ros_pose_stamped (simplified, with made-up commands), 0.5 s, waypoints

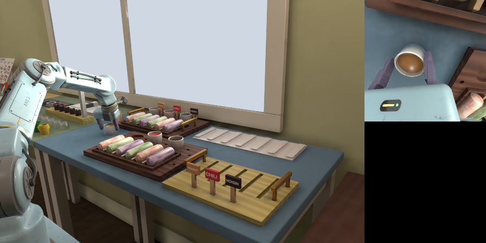R 643 404 31, 25 9 -96, 39 -92 1, 66. Base. Camera -89 -627 415, 72 63 -29, 65 -76 -5
pose: {position: {x: 0.6427, y: 0.4039, z: 0.0306}, orientation: {x: -0.971, y: -0.196, z: -0.133, w: 0.020}}
gripper: {position: 0.0661}
base: {forward: 0.0000, left: 0.0000, turn_left: 0.000}

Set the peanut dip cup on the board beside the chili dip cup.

pose: {position: {x: 0.6427, y: 0.4039, z: 0.0306}, orientation: {x: -0.971, y: -0.195, z: -0.134, w: 0.024}}
gripper: {position: 0.0529}
base: {forward: 0.0000, left: -0.0004, turn_left: 0.000}
